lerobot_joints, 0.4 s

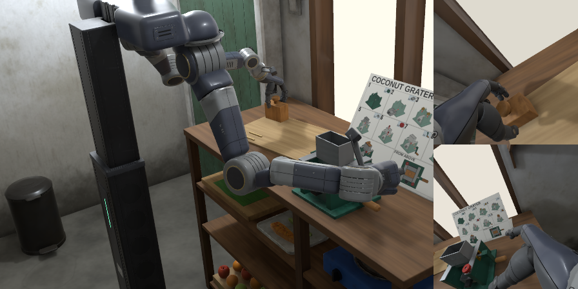R joints 84 37 -13 62 -105 105 163, 353 -513 217, 27 82 -50, 95 -31 -1, 96, tips 15 -12 123, 24 106 124, 7 107 126, -10 40 66, -21 39 59. L joints 42 51 -65 54 33 -49 21, 654 338 84, 0 0 -100, -98 -18 0, 62, tips 15 -8 125, 24 -85 126, 6 -85 126, -10 -40 66, -21 -39 59. Torso joints 700. Base. Camera -478 -1396 870, 40 82 -42, 87 -48 -10
{"right_j1.pos": 84.1, "right_j2.pos": 36.9, "right_j3.pos": -13.5, "right_j4.pos": 61.8, "right_j5.pos": -104.5, "right_j6.pos": 104.9, "right_j7.pos": 163.1, "right_grip.pos": 100, "right_thumb_x.pos": 14.9, "right_thumb_y.pos": -12.0, "right_thumb_z.pos": 123.0, "right_index_x.pos": 23.8, "right_index_y.pos": 105.9, "right_index_z.pos": 124.2, "right_middle_x.pos": 6.7, "right_middle_y.pos": 106.7, "right_middle_z.pos": 125.6, "right_ring_x.pos": -9.7, "right_ring_y.pos": 40.5, "right_ring_z.pos": 65.8, "right_little_x.pos": -21.4, "right_little_y.pos": 39.3, "right_little_z.pos": 59.3, "left_j1.pos": 41.6, "left_j2.pos": 51.5, "left_j3.pos": -64.6, "left_j4.pos": 53.8, "left_j5.pos": 32.6, "left_j6.pos": -49.0, "left_j7.pos": 21.1, "left_grip.pos": 64, "left_thumb_x.pos": 14.8, "left_thumb_y.pos": -8.3, "left_thumb_z.pos": 124.5, "left_index_x.pos": 24.1, "left_index_y.pos": -85.2, "left_index_z.pos": 125.6, "left_middle_x.pos": 6.1, "left_middle_y.pos": -85.1, "left_middle_z.pos": 125.6, "left_ring_x.pos": -9.6, "left_ring_y.pos": -40.2, "left_ring_z.pos": 65.9, "left_little_x.pos": -21.3, "left_little_y.pos": -39.3, "left_little_z.pos": 59.2, "t1.pos": 700.2, "forward.pos": 0.0, "left.pos": 0.0, "turn_left.pos": 0.0}

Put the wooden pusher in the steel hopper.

{"right_j1.pos": 84.1, "right_j2.pos": 36.9, "right_j3.pos": -13.5, "right_j4.pos": 61.8, "right_j5.pos": -104.5, "right_j6.pos": 104.9, "right_j7.pos": 163.1, "right_grip.pos": 100, "right_thumb_x.pos": 14.4, "right_thumb_y.pos": -11.7, "right_thumb_z.pos": 122.9, "right_index_x.pos": 23.7, "right_index_y.pos": 106.2, "right_index_z.pos": 124.3, "right_middle_x.pos": 6.7, "right_middle_y.pos": 106.8, "right_middle_z.pos": 125.6, "right_ring_x.pos": -9.8, "right_ring_y.pos": 40.5, "right_ring_z.pos": 65.9, "right_little_x.pos": -21.2, "right_little_y.pos": 39.3, "right_little_z.pos": 59.4, "left_j1.pos": 41.6, "left_j2.pos": 51.5, "left_j3.pos": -64.6, "left_j4.pos": 53.8, "left_j5.pos": 32.6, "left_j6.pos": -49.0, "left_j7.pos": 21.2, "left_grip.pos": 41, "left_thumb_x.pos": 14.9, "left_thumb_y.pos": -17.7, "left_thumb_z.pos": 124.6, "left_index_x.pos": 24.1, "left_index_y.pos": -75.5, "left_index_z.pos": 125.6, "left_middle_x.pos": 6.1, "left_middle_y.pos": -76.1, "left_middle_z.pos": 125.7, "left_ring_x.pos": -9.6, "left_ring_y.pos": -40.2, "left_ring_z.pos": 66.1, "left_little_x.pos": -20.7, "left_little_y.pos": -39.3, "left_little_z.pos": 58.6, "t1.pos": 700.2, "forward.pos": 0.0, "left.pos": 0.2, "turn_left.pos": 0.0}
